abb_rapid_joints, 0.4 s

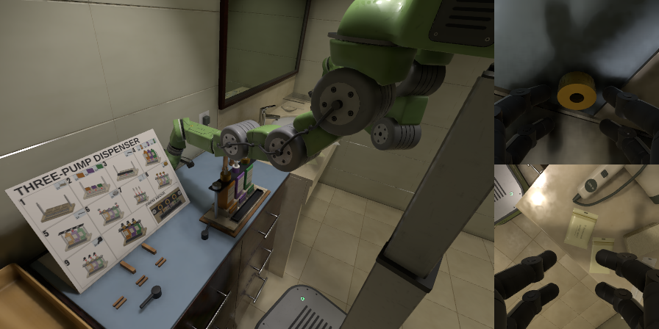R joints 35 -8 91 33 114 156 106, 441 -448 228, 1 1 -100, 88 -47 0, 36, tips 19 -26 147, 18 26 146, -18 27 146, -18 -26 147. L joints -1 36 24 22 5 -77 -23, 718 255 35, 30 25 -92, -64 76 0, 48, tips 18 32 147, 18 -32 146, -18 -31 147, -18 32 147. Torso joints 766. Base. Camera -80 652 650, 56 -64 -52, -72 -69 8
T_ROB_R: MoveAbsJ [35.3,-8.4,90.9,33.4,114.2,155.7,106.2], vmax, fine, tool0;
T_ROB_R: g_MoveTo 36.4;
T_ROB_R: Set_thumb [18.5,-26.2,146.6];
T_ROB_R: Set_index [18.4,26.2,146.2];
T_ROB_R: Set_middle [-18.4,26.5,146.3];
T_ROB_R: Set_ring [-18.4,-26.5,146.5];
T_ROB_L: MoveAbsJ [-0.6,36.5,23.9,21.8,5.2,-76.9,-22.9], vmax, fine, tool0;
T_ROB_L: g_MoveTo 48.2;
T_ROB_L: Set_thumb [18.4,32.1,146.7];
T_ROB_L: Set_index [18.4,-32.1,146.5];
T_ROB_L: Set_middle [-18.4,-30.6,146.8];
T_ROB_L: Set_ring [-18.4,32.0,146.5];
Set_torso [765.9];
Set_base [0.0,0.0,0.0];

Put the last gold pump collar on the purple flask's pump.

T_ROB_R: MoveAbsJ [35.2,-8.3,90.9,33.3,114.2,155.7,106.2], vmax, fine, tool0;
T_ROB_R: g_MoveTo 36.6;
T_ROB_R: Set_index [18.4,26.1,146.2];
T_ROB_R: Set_middle [-18.4,26.7,146.1];
T_ROB_R: Set_ring [-18.4,-26.2,146.4];
T_ROB_L: MoveAbsJ [-0.4,37.5,23.0,21.2,5.1,-76.7,-22.8], vmax, fine, tool0;
T_ROB_L: g_MoveTo 30.0;
T_ROB_L: Set_thumb [18.4,23.6,146.7];
T_ROB_L: Set_index [18.4,-24.1,146.5];
T_ROB_L: Set_middle [-18.4,-24.3,146.6];
T_ROB_L: Set_ring [-18.4,24.0,146.5];
